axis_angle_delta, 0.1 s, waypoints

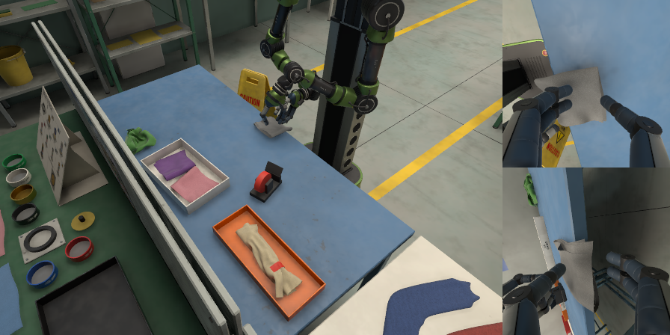R 304 -45 4, 87 0 -50, -50 0 -87, 59, tips 0 -39 145, 12 37 147, -12 38 146. L 406 27 69, 8 -2 -100, 96 -26 8, 40, tips 0 29 145, 12 -28 147, -12 -28 146. Base. Camera 1140 888 944, -40 -57 -72, -80 60 -3

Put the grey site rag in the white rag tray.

right position: 0.6 1.2 -0.3; gripper: 6.0; thumb: 0.0 -0.1 0.0; index: 0.0 0.0 0.0; middle: 0.0 -0.1 0.0
left position: 1.1 3.7 1.8; rotation: -0.08 -0.45 0.89 9.8; gripper: 4.1; thumb: 0.0 -0.1 -0.1; index: 0.0 0.0 0.0; middle: 0.0 0.0 0.0
base: 0.0 0.0 0.0
